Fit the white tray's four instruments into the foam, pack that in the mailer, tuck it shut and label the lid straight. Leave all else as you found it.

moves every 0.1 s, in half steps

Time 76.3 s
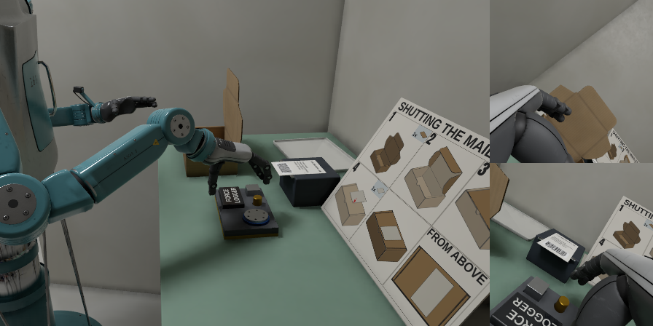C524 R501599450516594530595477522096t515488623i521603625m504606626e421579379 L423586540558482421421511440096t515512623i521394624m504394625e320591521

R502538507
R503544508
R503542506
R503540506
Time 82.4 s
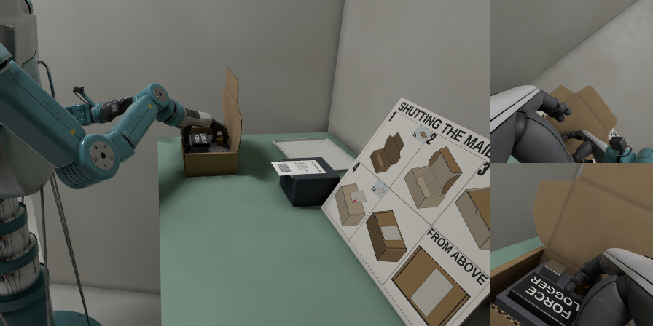C524 R475607527513592538594477524075t514501625i520576626m504606625e427583432 L423586540558482421421511440096t515512623i521394624m504394625e320591521

R501522499e500502494
R501514499
hold
R499498499
hold
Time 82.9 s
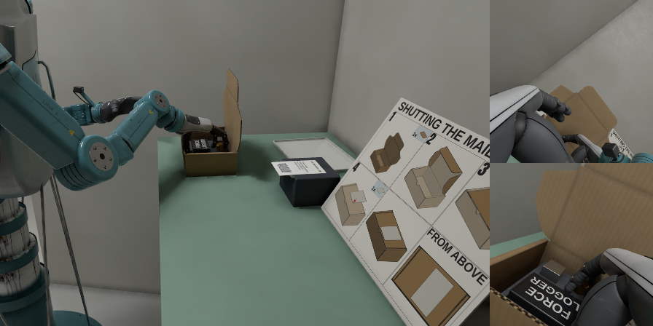C524 R475611527513592538594476524075t514501625i520576626m504606625e427583432 L423586540558482421421511440096t515512623i521394624m504394625e320591521

hold
R500502500500500500500t500520500m501483501
Rt500508501m500493501
R500500500t500499500i500501500m500501500
R503500500t500499500i500502500
R504498501i500502500
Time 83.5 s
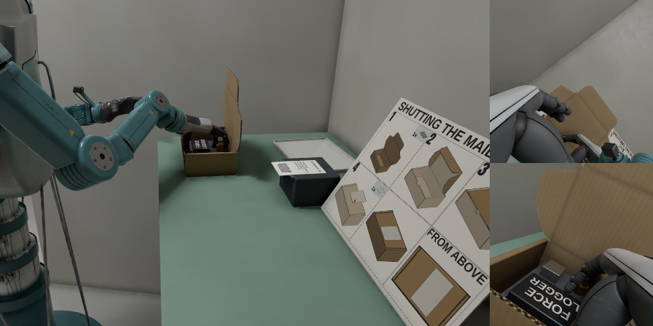C524 R475611527513592538594476524079t514498625i520576626m504608625e427583432 L423586540558482421421511440096t515512623i521394624m504394625e320591521

R507498501t500500501i500502500
R509498503t500498500i500504500
Rt501492499i500514500
R503498500t501490497i500520499
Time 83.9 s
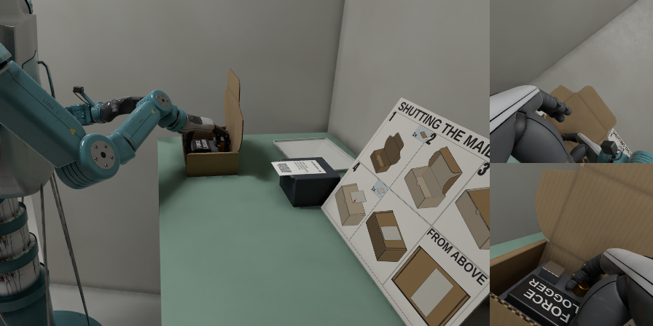C524 R476610527513592538594476524089t515492624i521586626m504606625e428582432 L423586540558482421421511440096t515512623i521394624m504394625e320591521

R500490500t501492498i500522499m501501500
R500480500i501520496
R500474500t501494498i501510498
R500472500i501500500
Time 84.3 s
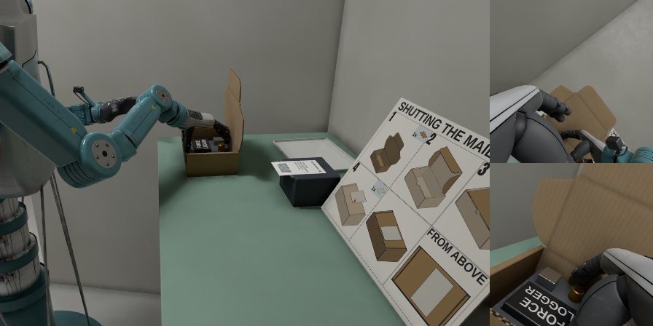C524 R477607527513591538594476524096t515490624i521606624m505605626e428582433 L423586540558482421421511440096t515512623i521394624m504394625e320591521

R500464500t501494498i500498501
R497456500t501494498m500503499 L500500500501500499500t500499501i500501501m500502500
R494456497499496499500 L510496501515496492500t500496501i500503501e502502515
R490462496497494497500t500501501i500498501m499499500 L523492505532494486500t500499500i500503501e505506535
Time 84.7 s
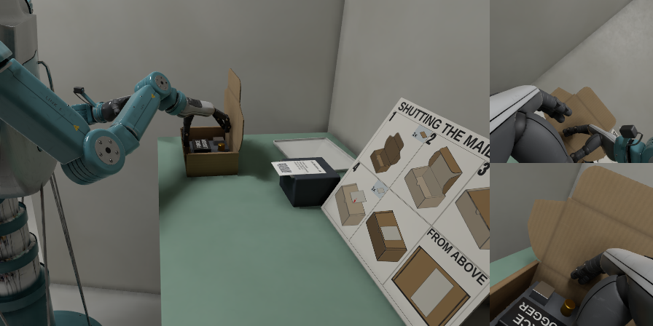C524 R476599527514591538594476525096t515488623i521604625m505607625e430580433 L424586540558484420422516440096t515510624i521396625m504395625e320591523

R493466490494482492500t500503501m499496500 L531488507545492481500t500498501m500503500e510508553
R498468487491470483500t500506501i500498500m500497500 L536486509552492477500t500496501i500503500m500502500e515508563
R505472483488464481500i500496500m500495500 L540484507556494475500i500502500m500501500e521504571
R509478484488462481500t500506502i500497501m500498501 L541484508557496474500t500490502i500505501m500502500e527502574
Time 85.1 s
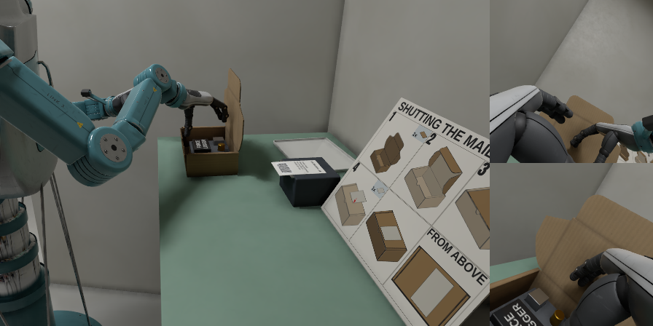C524 R476591524517592535582468547093t515493624i521600625m504602625e436577427 L433583542562506421431553450092t515506625i521400625m504397625e323593535

R512484484487462482500t500500501i500498500m500498500 L539486509559500475500t500497500i500504500m500505500e535502562
R514486485487460482500t500502500i500496500m500495500 L540486507557502477500t500497499i500504500m500505500e546506548
R515484484487460482500m500496500 L540484507557504477500i500502499m500505500e551504545
R514484483485462481500t500502499i500497499m500495500 L540484507556506478500t500497499i500503499m500505500
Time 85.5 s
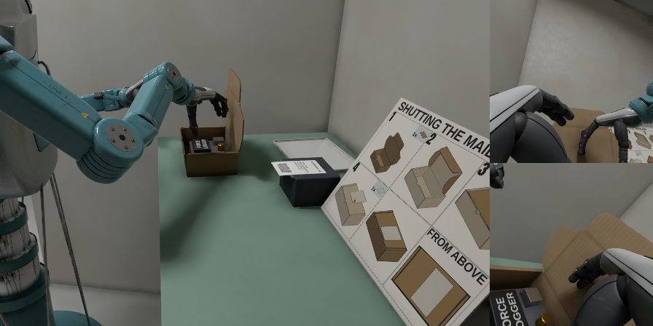C524 R479588521520593530560464571085t516497625i521596626m504598625e444571419 L441581544563527427443580480082t516501624i521405625m504403625e332593547

R512482481485462481500t500503500i500496500m500495500 L540486507557510480500t500497500i500504500m500505500
R511482480485460484500t500504500i500495500m500495500 L538486506557512480500t500494500m500502500
R513482480484460485500t500505500i500496500m500495500 L540486507556514481500t500484501i500509501m500505500
R512482478484460485500i500495500m500495500e534440472 L541486506557516482500t500495500i500505500
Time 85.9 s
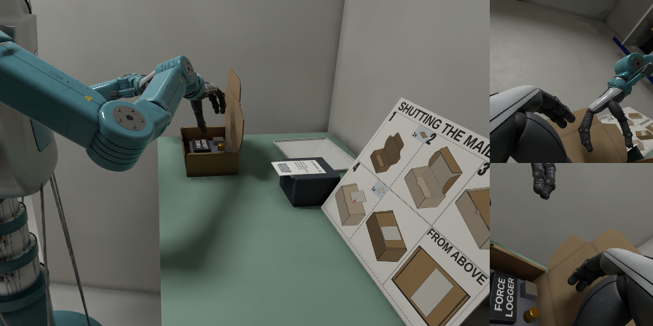C524 R481585516524593526532467589074t516502625i521590625m504591625e451561412 L450579546562547437455587521065t516490625i521412626m504409625e344592558

R511480480484460485500t500504500m500495500e530438476 L540486507556518484500m500505500
R509478478482460484500t499504500i500495500m500495500 L538486506555520485500t500499500i500501500m500502500
R511480477481462485500t499504500m500496500 L540484504556522487500t500487499i500507500m500504500
R512480478483462486500t500504500i500495500m500495500 L541486506556524490500t500497500i500504500m500504500
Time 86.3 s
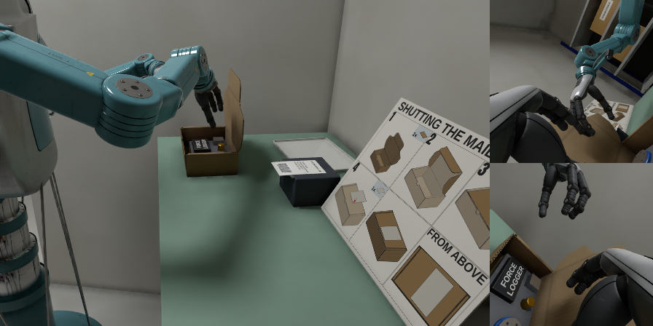C524 R483581512528593522505476597066t515505625i521585625m504586625e456548408 L457577547560562449469577556058t516488625i521416626m504412625e358585570

R512480478481460488500t500504500 L540486507555526491500i500503500m500505500
R512480478480460487500t500504500i500496500m500495500 L540486507554528492500t500502500i500502500m500505500
R513480480480460487500t500504500i500497500 L540486504555530494500t500501500i500501500m500501500
R515482481480460487500t500504500i500497500m500496500 L540486504554530495500t500492500i500505500m500501500
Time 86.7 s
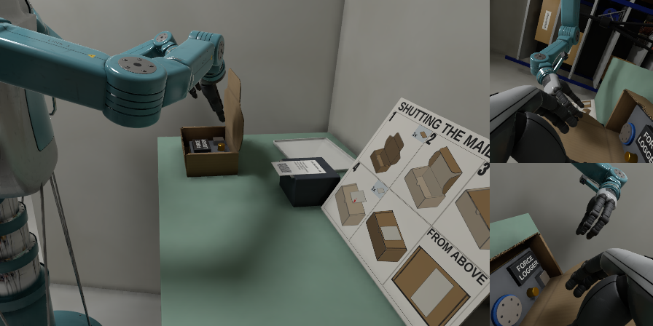C524 R486577507532593518475490596056t515510625i521581625m504581625e459540408 L466575549555576465488549587053t515487624i521419626m504418625e374573579

R518482481481460488500t500504500m500498500 L540486504554532498500t500499500i500502500m500502500
R518484481480460489500t500504500i500497500m500498500 L541486503552534500500t500497500i500502500m500502500
R519484482478460488500t500504500 L543488504550534503500t500491499i500507499m500505500
R519484482478462488500t500506499i500496499m500497499 L543488504550534505500t500499500i500502500
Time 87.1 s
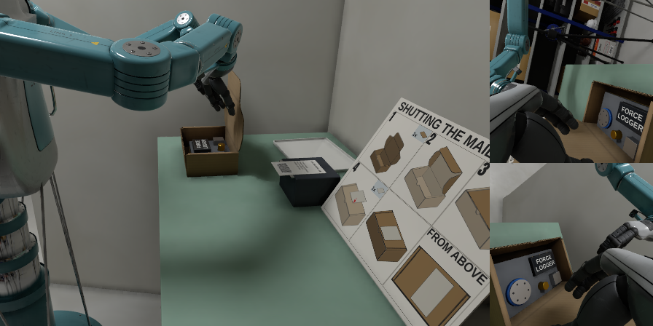C524 R490573503535593514448507585049t515515625i521578625m504578625e460535413 L474572551549585483512513598044t515481624i521424625m504420625e392559580

R521486484477462489500t500501500i500498500m500498500 L541488503551536507500t500498500i500503500m500502500
R521486484477462489500t500502500i500498500 L541488503550536508500t500503500i500499500m500503500
R519488485481468491500t500508499i500495500m500497500 L537488504543532510500
R515490490484476493500t500501500i500499500m500499500 L530490503537528510500
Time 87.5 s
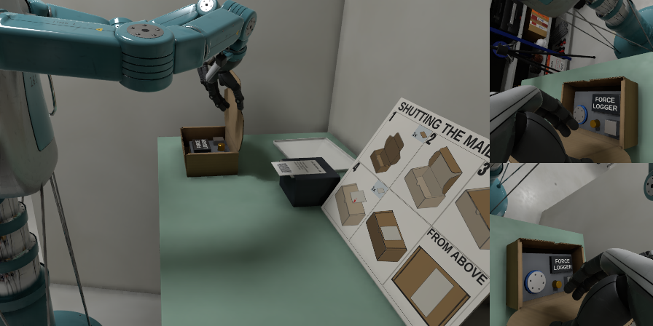C524 R495570500539592510429523566041t515519624i521574625m504576625e461529421 L482570552542591502537481591041t515481624i521425625m504424625e409542572

R508494494490486496500i500501500 L518494501523518505500
hold
Rt500499500
hold
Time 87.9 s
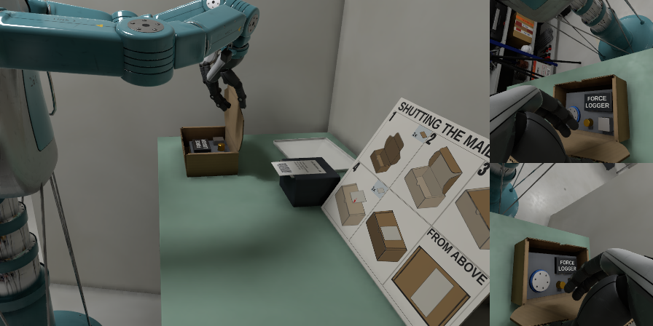C524 R496569499540591508425527560042t515518624i521575625m504575625e461527424 L485570553540591508545473585041t515482624i521425625m504425625e413537568

hold
R510522501 L508520500
R518540501 L517538502
R518544501500504500500 L520544502500498500500
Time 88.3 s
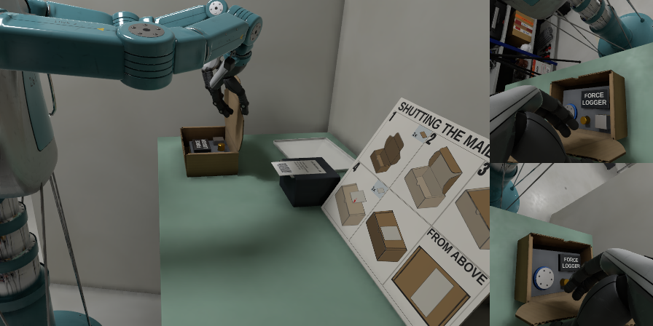C524 R497573499540591508425527560042t515519624i521575625m504575625e460529425 L486574553540591508545473585041t515482624i521425625m504425625e414537566

R514536502503508500500 L516536501497494500500
R504520501510520501500 L504520498491480497500
R494504500519534504500e504514449 L494504497484466496500
R489496498523542505500 L490496499477458495500
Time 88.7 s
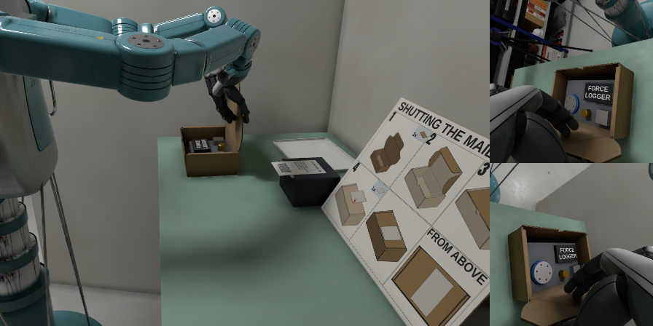C524 R498578499540591509437520575042t515518624i521575625m504576625e461533420 L487578553540591507529480594042t515482624i521425625m504425625e412542568

R487494499524546506500 L490494496474454495500
R489492500529546508500 L488492495472454495500
R487492502530544506500 L488492492469456495500
R489492503531544507500t503500500 L490492490469456495500m499501500
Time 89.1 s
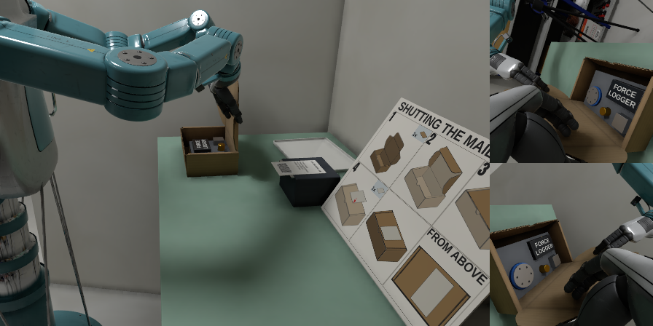C524 R496577500539591514465501594043t513518624i521575625m505576625e460537408 L485577551541591502496500600043t513482624i521425625m505424625e403552574

R487492505531544507500 L490492490469456495500t502499501
R486492509533544509500m499499500 L490492488467458494500t503499501e448546517
R485492513534542507500t504501501 L491492483467458491500
R482492519533536506500m498500500 L492494476469462493500t504498500m499500500
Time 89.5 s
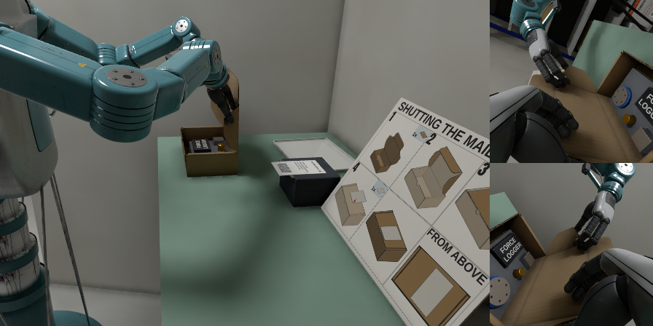C524 R493575501540589522492480598044t513516624i521575625m505574625e457543399 L484575549545589495469520593043t513484625i521425625m504426625e392562577

R482494522530530506500t505503500 L495496473471470492500t504497500m499499500
R484496529524520503500 L497496468477482492500t504496500
R485494530517510499500t504505499 L499496466483490492500m499498500
R482480516510504498500m500502500 L491484478t504495499
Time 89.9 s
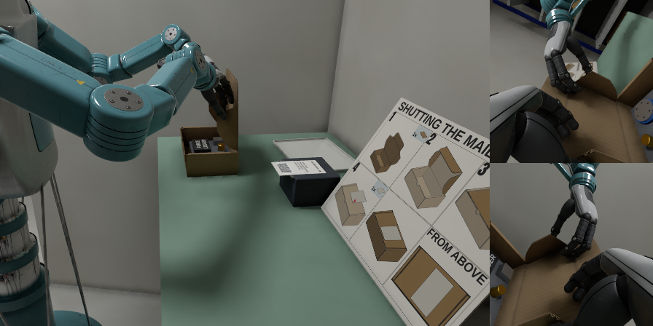C524 R490573507542585532507462592044t516516624i521575625m503574625e454551400 L483574542551585487457538582044t515484625i521425625m503425625e386570575

R477464498504504501500t501504500m501500500 L481470494t503494499m500499500
R477450489502510504500t499506500i500497500m501498500 L472462507496496502500m501500500
R480444492503520508500t499507499i500496500m501497500 L466464512489490506500t501496499
R485444505508532512500t499507499i500495500m500497500 L464476518482484511500t499500500
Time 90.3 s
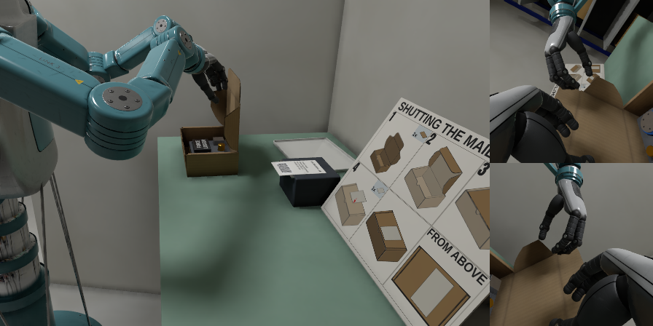C524 R485562506542586530519459589035t516523624i521572625m504573625e455550400 L477566543550585485452542577039t518479624i521425625m504424625e383569578

R488446519509542514500t499499500i500501500m500501500e509498552 L467486524477476516500t498502500m500501500
R487452537510548515500m500501500 L474500533474472519500
R486456553510550515500i500502500 L486508544472470521500
R483462569512550514500 L502518557472470521500
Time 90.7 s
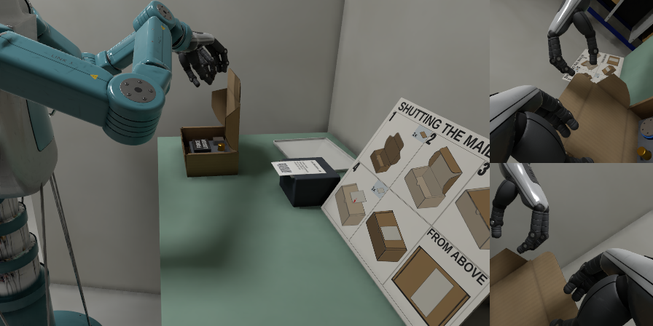C524 R483554513541588524548457576037t515521624i521573625m504573625e456550415 L472566549543588479434546559040t516480624i521425625m504425625e376571581

R483468577510550512500 L515524566474470519500
R493476570510550512500t500504500i500498500m500499500 L529524565475468521500
R505484554510550510500t500501500m500498500 L543520557475468523500
R522492529509550508500t500504500i500498500m500499500e484470573 L558508535478470523500
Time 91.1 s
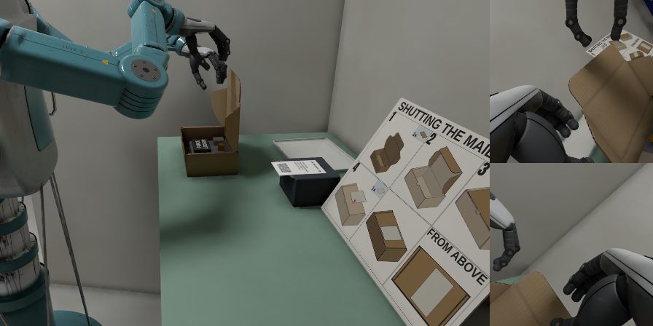C524 R482548527540590515578458546034t515523624i521571625m504572625e453547440 L479571563533589469414542530040t516481624i521425625m504425625e378570581

R534498510509550508500t500499500i500500501m500499500e495458547 L564498516480470522500
R539502493509542505500i500501500e502460524 L561490499484474520500
R536504487507534504500e503468511 L549488491488480516500
R524502489504520501500e503482503 L529490492495488509500
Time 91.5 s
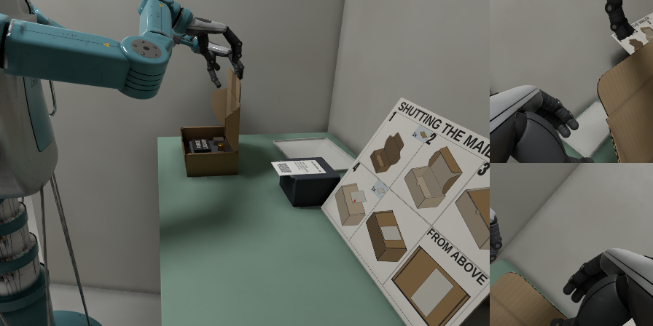C524 R490548525540591508589459519035t515522624i521572625m504571625e452539447 L490569563526589464406532511040t516481624i521425625m504425625e390565577

hold
R500500500500500500500i500499500
hold
hold
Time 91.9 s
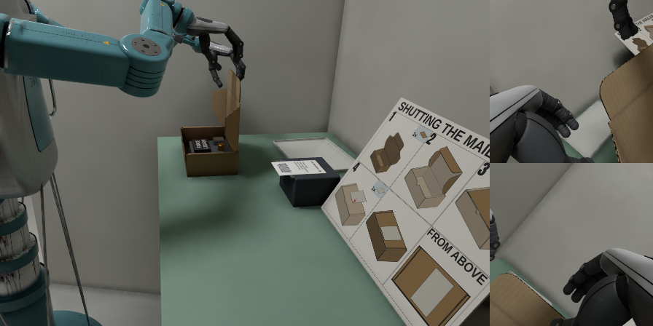C524 R490548525540591508590459518034t515522624i521571625m504571625e452538447 L490569563526590464406531510040t516481624i521425625m504425625e391564577

R507514501t500502500e503496494
R514528505t500506499i500497500m500498500e505492491
R517536505t500503500m500496500e507490490
R519536504t500503500m500499500e507492490
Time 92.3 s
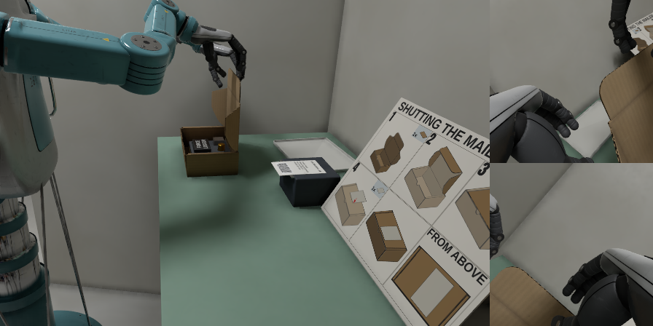C524 R493554526540591508589459518028t515526624i521569625m504569625e453537446 L490569563526590464406532510040t516481624i521425625m504425625e391564577

R516532504500498500500t500500501i500499500m500499500e504500493
R511526502t500503500i500496500m500496500e500506497
R507516501t500504500i500496500
Rt500505500i500496500m500496500
